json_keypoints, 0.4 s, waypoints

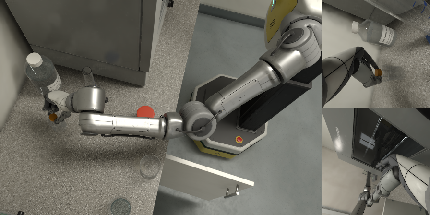R 416 38 728, -21 97 10, 97 22 -14, 104, tips 9 -10 133, 25 112 135, 7 113 135, -11 113 131. L 817 561 497, 33 46 -82, -85 53 -4, 13, tips 15 -29 134, 17 -68 136, 7 -48 68, -11 -47 60. Camera 459 842 1455, 0 -39 -92, -97 -22 10
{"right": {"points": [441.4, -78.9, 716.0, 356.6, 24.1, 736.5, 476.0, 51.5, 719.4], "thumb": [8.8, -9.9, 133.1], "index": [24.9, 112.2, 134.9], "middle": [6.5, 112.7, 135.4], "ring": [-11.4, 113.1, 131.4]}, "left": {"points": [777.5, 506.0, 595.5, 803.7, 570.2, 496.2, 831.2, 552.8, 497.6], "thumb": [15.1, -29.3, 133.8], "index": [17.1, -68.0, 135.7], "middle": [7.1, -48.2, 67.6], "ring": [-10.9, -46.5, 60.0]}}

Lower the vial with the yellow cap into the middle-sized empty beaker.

{"right": {"points": [441.1, -79.4, 715.7, 356.3, 23.6, 736.3, 475.8, 51.0, 719.3]}, "left": {"points": [777.3, 505.6, 585.3, 809.1, 566.7, 486.5, 826.0, 555.9, 487.3], "thumb": [17.0, -40.4, 131.1], "index": [18.8, -56.5, 132.4], "middle": [7.1, -47.7, 67.9], "ring": [-10.9, -46.5, 59.9]}}
